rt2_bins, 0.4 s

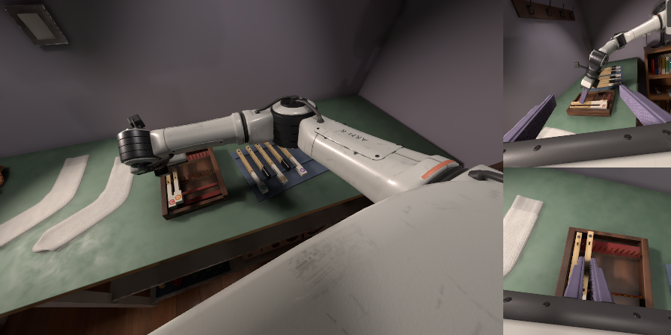R 590 35 65, 57 -6 -82, -10 -100 0, 11. L 420 336 261, 30 -95 -12, -95 -28 -13, 128. Base. Head -27 50. Camera 139 -35 498, 57 -29 -77, -45 -89 0

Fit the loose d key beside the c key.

0 129 128 118 128 128 126 255 128 128 128 128 128 128 0 128 128 128 128 128
